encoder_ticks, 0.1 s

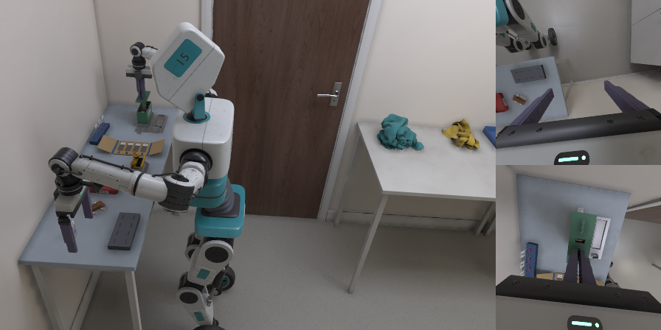R joints 100 73 -89 61 88 -100 -104, 442 -616 175, 0 0 -100, -100 -2 0, 5. L joints 5 118 8 95 120 -99 8, 351 488 313, 0 0 -100, -1 100 0, 128. Torso joints 378. Base. Camera -109 1358 1262, -2 -80 -60, -100 -4 7
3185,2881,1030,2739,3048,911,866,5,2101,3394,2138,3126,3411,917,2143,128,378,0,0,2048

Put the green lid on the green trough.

3178,2881,1029,2737,3049,918,864,0,2101,3394,2138,3126,3412,918,2143,128,378,0,0,2048
